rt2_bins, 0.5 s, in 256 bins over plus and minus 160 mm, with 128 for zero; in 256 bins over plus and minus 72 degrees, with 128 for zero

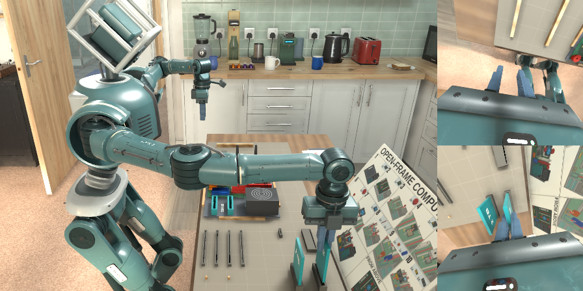R 607 -424 124, 0 0 -100, 100 0 0, 6. L 284 327 163, 0 0 -100, 0 -100 0, 31. Base. Camera 376 -1080 683, -2 91 -42, 100 2 0

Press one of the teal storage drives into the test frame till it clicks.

0 89 180 199 128 128 128 255 128 128 128 128 128 128 184 128 128 128
